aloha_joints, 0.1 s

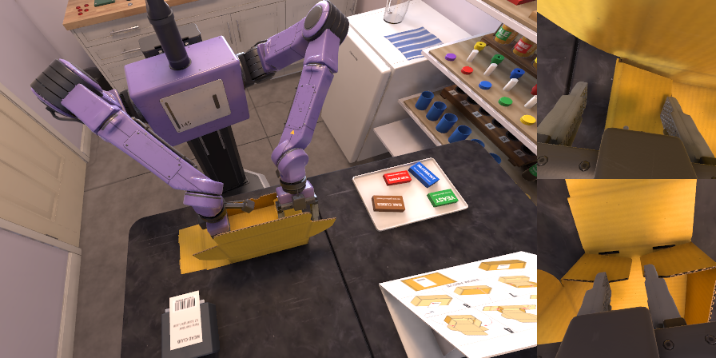R joints 144 -1 29 93 -7 -60 153, 518 -62 80, 9 -1 -100, -99 14 -9, 39. L joints 138 27 35 108 -72 -42 71, 579 143 71, 50 -9 -86, -17 -98 1, 84. Torso joints 732. Base. Camera 803 0 760, -50 15 -85, 40 91 -7
[2.401, 0.469, 0.611, 1.881, -1.259, -0.740, 1.244, 0.89, 2.511, -0.026, 0.506, 1.631, -0.127, -1.046, 2.664, 0.42, 0.732, 0.000, 0.000, 0.000]

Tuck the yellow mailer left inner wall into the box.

[2.367, 0.439, 0.593, 1.869, -1.304, -0.703, 1.276, 0.76, 2.487, -0.029, 0.501, 1.622, -0.130, -1.046, 2.657, 0.43, 0.731, 0.000, 0.000, 0.000]
